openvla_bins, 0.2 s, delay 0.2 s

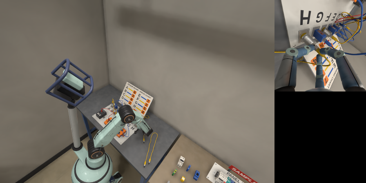R -4 321 1349, -39 -12 91, -21 -95 -22, 18, tips 0 -27 146, 6 3 144, -17 6 147. Base. Camera 1191, 7 -77 -64

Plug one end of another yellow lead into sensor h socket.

128 129 129 128 128 128 7 128 128 128 128 128 128 128 128 128 128 128 128
